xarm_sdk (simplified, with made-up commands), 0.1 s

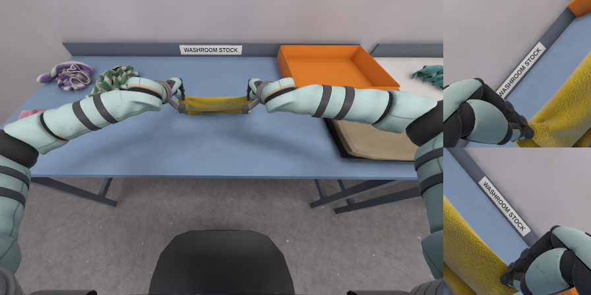R 630 -103 904, 36 6 -93, 92 16 37, 0, tips 10 38 103, 17 33 102, 2 47 106. L 631 146 906, 37 -7 -93, -91 16 -37, 0, tips 10 -38 104, 17 -32 101, 3 -45 107. Base. Head 0 46. Camera 184 0 1274, 52 0 -85, 0 -100 0
right.set_servo_cartesian([630.1, -102.6, 904.1, 158.3, 0.1, 99.9])
right.set_gripper_position(0)
right.move_thumb(10.3, 38.1, 102.8)
right.move_index(17.0, 33.4, 102.0)
right.move_middle(2.0, 46.8, 106.5)
left.set_servo_cartesian([630.8, 145.8, 906.2, -158.2, -0.2, -100.1])
left.set_gripper_position(0)
left.move_thumb(9.7, -38.5, 104.3)
left.move_index(16.7, -31.9, 101.2)
left.move_middle(3.5, -45.3, 107.3)
base.move(0.0, 0.0, 0.0)
head.move(0.1, 45.8)

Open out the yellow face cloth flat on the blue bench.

right.set_servo_cartesian([620.6, -103.3, 894.7, 156.3, 0.0, 99.9])
right.move_thumb(18.2, 70.8, 81.1)
right.move_index(14.0, 15.7, 89.7)
right.move_middle(4.3, 29.9, 97.6)
left.set_servo_cartesian([620.4, 147.0, 895.7, -156.2, 0.1, -100.1])
left.move_thumb(18.7, -76.1, 79.9)
left.move_index(13.6, -14.4, 88.8)
left.move_middle(4.2, -27.2, 97.0)
